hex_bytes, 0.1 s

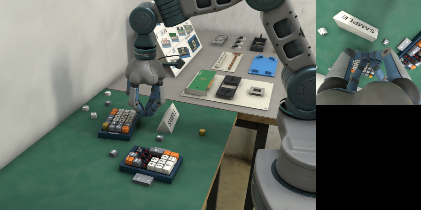R -30 461 865, 0 100 0, -57 0 -82, 11, tips 0 -15 156, 16 0 156, 0 16 156, -15 0 156. Base. Camera 530, 1 46 89, 100 -1 0

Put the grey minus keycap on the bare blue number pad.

8B49088017F5800790FFF800800800800800800800800800800800800800800800
